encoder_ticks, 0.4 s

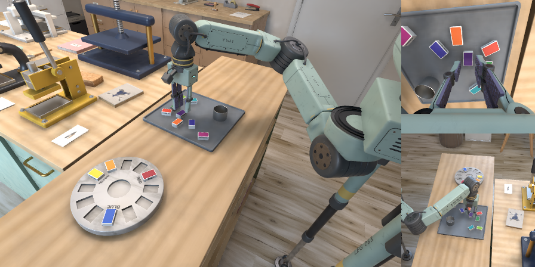R joints 56 109 -75 97 -69 102 -36, 714 -36 49, 0 0 -100, 99 -15 0, 31. Torso joints 569. Base. Camera 382 518 466, 32 -69 -64, -89 -46 5
2684,3285,1190,3147,1259,3204,1637,31,569,0,0,2048

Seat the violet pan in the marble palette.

2688,3270,1175,3166,1243,3186,1643,31,569,0,0,2048
